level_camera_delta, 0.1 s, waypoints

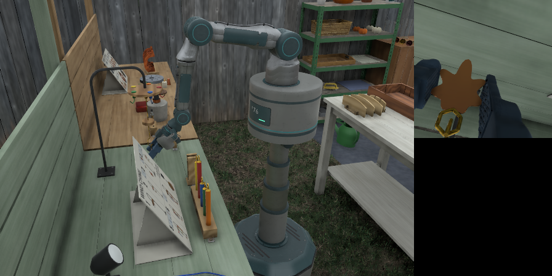R -279 803 1409, -63 77 -13, 20 0 -98, 50. Base. Camera 1676, -1 45 89, 100 2 0

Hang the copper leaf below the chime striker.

R500504496499499500495 B500499500
